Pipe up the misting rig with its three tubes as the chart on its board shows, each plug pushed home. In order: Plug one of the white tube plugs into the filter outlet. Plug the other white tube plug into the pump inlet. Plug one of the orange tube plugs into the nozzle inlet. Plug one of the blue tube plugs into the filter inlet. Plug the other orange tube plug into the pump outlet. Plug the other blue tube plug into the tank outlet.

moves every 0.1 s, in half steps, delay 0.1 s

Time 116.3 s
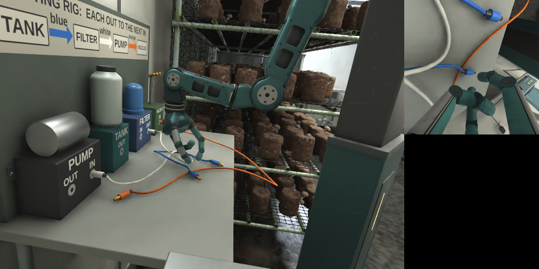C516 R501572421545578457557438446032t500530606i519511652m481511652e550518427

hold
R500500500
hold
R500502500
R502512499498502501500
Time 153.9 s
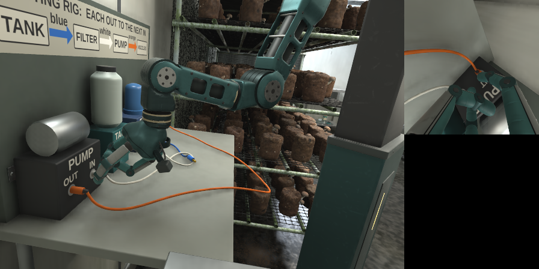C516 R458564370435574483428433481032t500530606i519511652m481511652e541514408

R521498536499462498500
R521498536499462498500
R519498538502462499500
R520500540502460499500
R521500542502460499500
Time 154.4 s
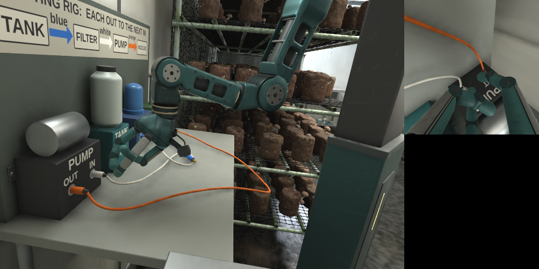C516 R464563378445575462439434457032t500530606i519511652m481511652e546517415

R521502544500462500500
R522502546500462500500
R522502548502462499500
R523502550502462499500
R523502552502462499500
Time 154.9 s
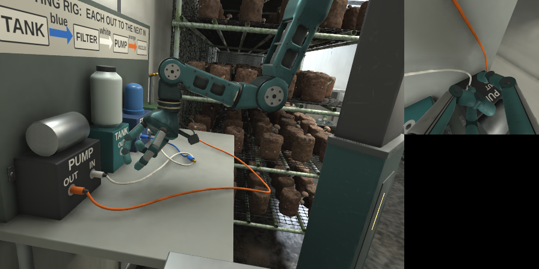C516 R470563389462575446457434438032t500530606i519511652m481511652e549518421

R521502552502460499500
R521504552502460499500
R522504554502462499500
R523504558502462499500
R524506560502462499500
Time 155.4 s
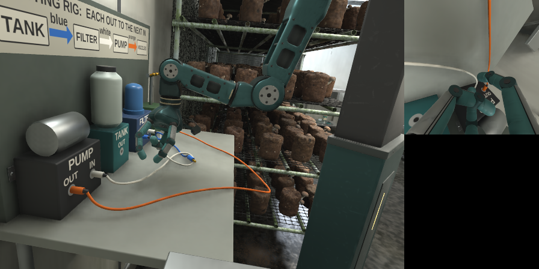C516 R476564403483576437480435427032t500530606i519511652m481511652e548518425

R526506559502460499500
R524506560502460501500
R524506562502460501500
R525508564502462499500
R525508564502462499500
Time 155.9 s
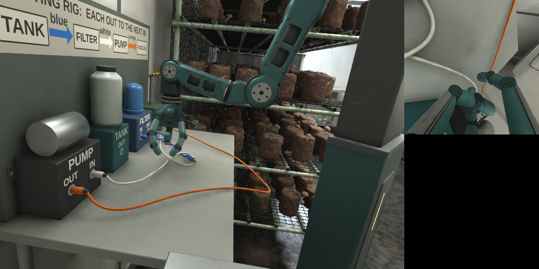C516 R483566419505577436507436424032t500530606i519511652m481511652e546517429

R525508564500460500500
R525510564501460502500
R525512564502460501500
R525512564502462501500
R524512560502462499500
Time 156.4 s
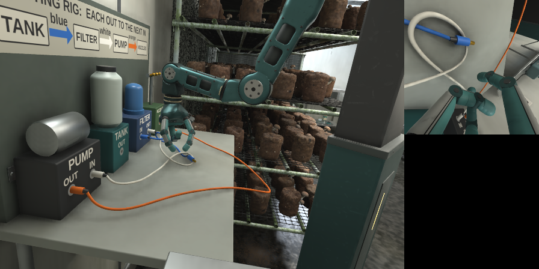C516 R490568436526577442533436430032t500530606i519511652m481511652e543516434

R522514554502466499500
R519514542502474499500
R513514530501484502500
R509508516
hold
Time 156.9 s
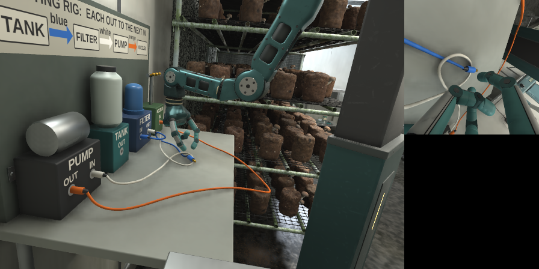C516 R496572448540577451550437441032t500530606i519511652m481511652e541515438

R502500499502500499500
hold
hold
R503510495500498500500
R506520492500496500500
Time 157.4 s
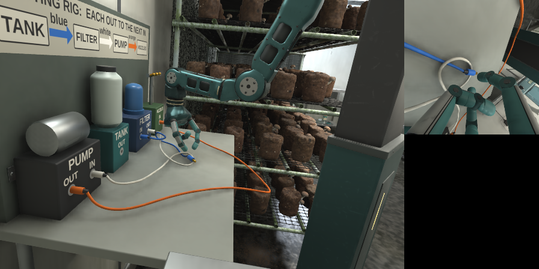C516 R496572449541578452551437441032t500530606i519511652m481511652e541515438

R508526493
R505526496500496500500
R501524498
R498520499500498500500
R498514501500498500500
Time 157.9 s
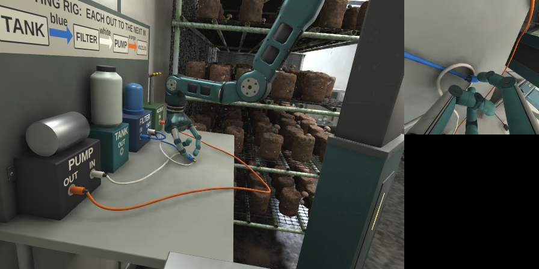C516 R498578448542578453552437443032t500530606i519511652m481511652e542515437

R500510500
hold
R500502500
hold
hold
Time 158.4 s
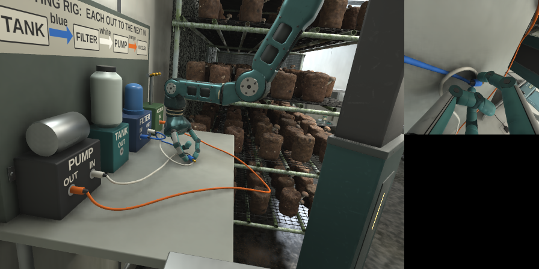C516 R497581448543578454553437443032t500530606i519511652m481511652e541515437

R501498502
R501498504500502500500
R501498504
R501498504
hold
hold
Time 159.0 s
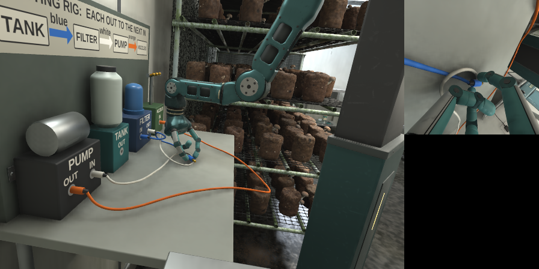C516 R498580448542578453552437443032t500530606i519511652m481511652e542515437

hold
Ri484491496m517490496
hold
Rm514492497
Ri481489492m519489492
Ri479488490m521488490
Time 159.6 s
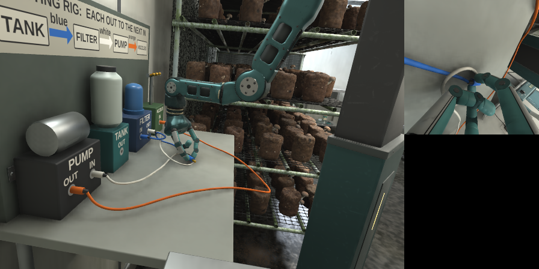C516 R497580449542578453552437443023t500530606i513507653m487507653e541515438

hold
hold
hold
hold
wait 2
R501488496500504500500
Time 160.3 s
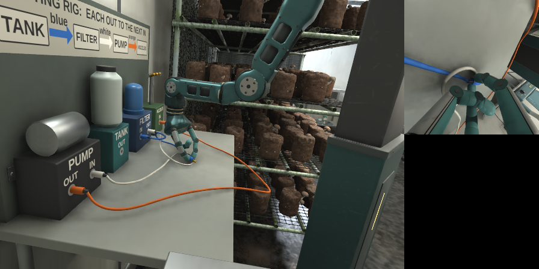C516 R497580449542578453552437443022t500530606i512507655m488507655e541515438

R502474493502508499500
R502470491502510499500
R502474491500512500500
R502486493
R501496498499504498500
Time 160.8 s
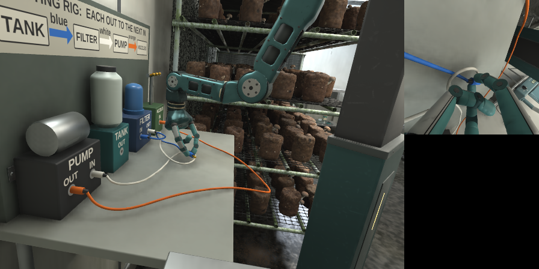C516 R497574447539578451548438439022t500530606i512507655m488507655e543516437

hold
hold
R500496494500506500500
R500494487500516500500
R502492477502526499500
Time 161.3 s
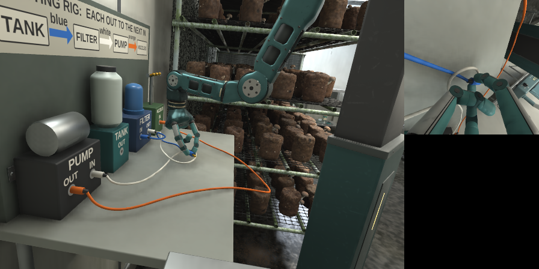C516 R498574446538578450546437437022t500530606i512507655m488507655e544516436

R502490470502534499500
R503488468501538498500
R501488468501538498500
R499490467499538498500
R496492466499538498500
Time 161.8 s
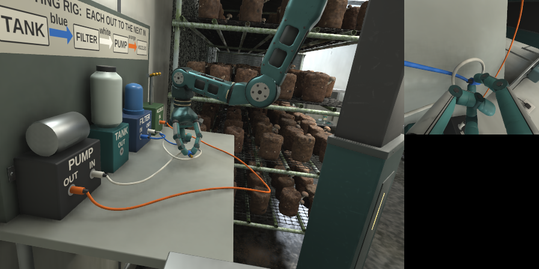C516 R498571439523578442525438426022t500530606i512507655m488507655e549518433

R491492463499538498500
R485492463499538498500
R481492462499538496500
R477492463499538496500
R473492466499538498500
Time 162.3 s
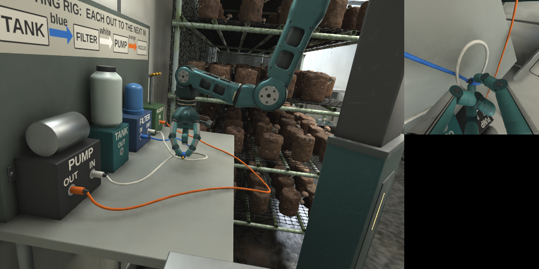C516 R494569430503578437497438422022t500530606i512507655m488507655e554519430

R473494470499538498500
R474494476499538498500
R476494482499538498500
R476494488499538498500
R474494491499538496500
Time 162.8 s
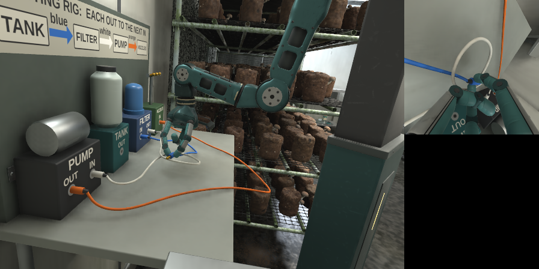C516 R487567423484578440470438428022t500530606i512507655m488507655e554519428

R473494493499538496500
R471494494499538498500
R471494492499538498500
R471494492499538498500
R471496494498538499500
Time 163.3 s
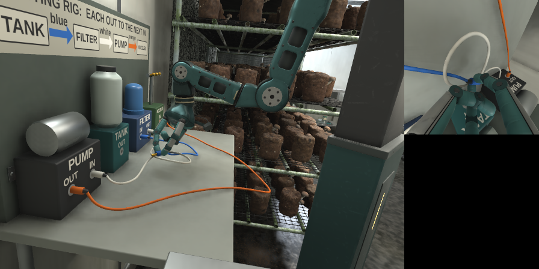C516 R479566421466578448446439443022t500530606i512507655m487507655e553519428

R471496494498538499500
R473496493498538499500
R476496495499538498500
R478496496498538499500
R481496499498538499500
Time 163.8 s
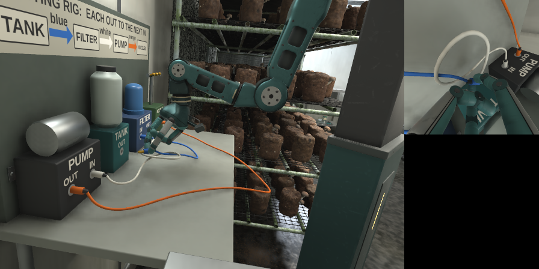C516 R472565420452579461429439465022t500530606i511507654m487507655e552519427

R483496507498538499500
R486496515498538499500
R488496522498538499500
R489496526498536499500
R491496526498534501500
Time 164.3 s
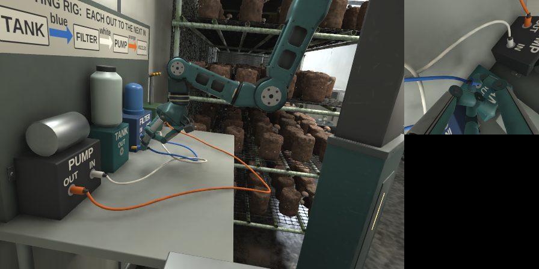C516 R467564423442579478421440492022t500530606i511506654m487508656e551519426

R492498523500530500500
R497500520500522500500
R498498515500514500500
R500500508500508500500
hold
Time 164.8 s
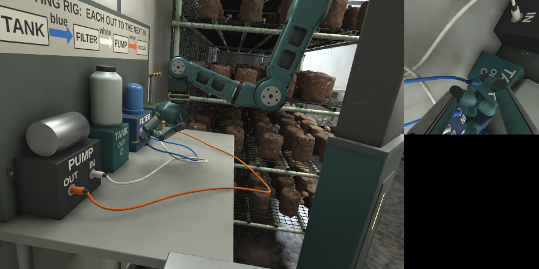C516 R466563429439579491421440511022t500530606i511506654m487508656e552519427

R500500500
hold
R499500498
R497508490499504498500
R493516483499508496500
R489520478498510494500
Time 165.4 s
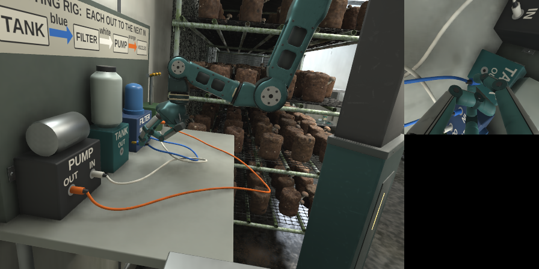C516 R466564428439579493421440513022t500530606i511506654m487508656e551519427

R488520479498510494500
R486518481499510496500
R483514486499508496500
R483508492499506496500
R482504497499506498500
